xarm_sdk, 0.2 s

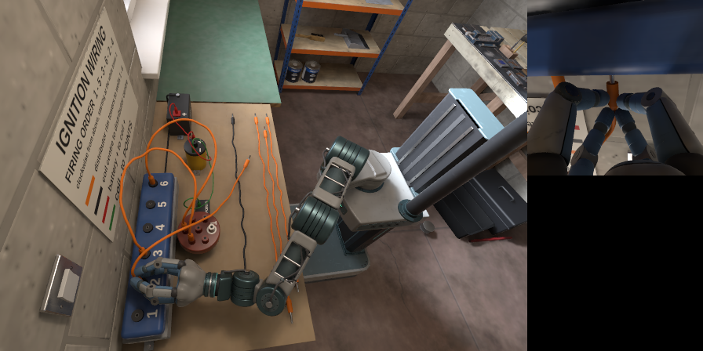R 823 302 987, 98 -20 0, 13 64 75, 18, tips 0 -23 156, 16 0 157, 0 13 159, -15 0 160. Base. Camera 638 479 1715, -20 -53 -83, -98 15 14
arm.set_servo_cartesian([822.7, 302.2, 986.5, 89.9, 41.1, 78.2])
arm.set_gripper_position(93)
arm.move_thumb(0.0, -23.4, 156.1)
arm.move_index(15.7, 0.0, 157.3)
arm.move_middle(0.0, 13.1, 159.3)
arm.move_ring(-14.5, 0.0, 160.2)
base.move(0.0, 0.0, 0.0)

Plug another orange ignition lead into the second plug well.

arm.set_servo_cartesian([822.7, 302.3, 976.3, 90.7, 41.4, 78.8])
arm.set_gripper_position(13)
arm.move_thumb(0.0, -22.0, 156.0)
arm.move_index(7.9, 0.0, 153.8)
arm.move_middle(0.0, -0.4, 152.7)
arm.move_ring(-0.2, 0.0, 152.9)
